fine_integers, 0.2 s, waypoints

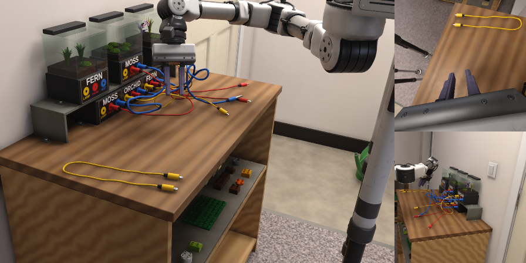R 638 97 129, -27 41 -87, 84 54 0, 24. Camera 166 1032 525, 35 -83 -44, -91 -42 5
63765,9731,12866,-12825,-23407,-3317,2427

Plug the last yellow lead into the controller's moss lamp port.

61853,13349,12071,-9408,-24832,-2325,2427
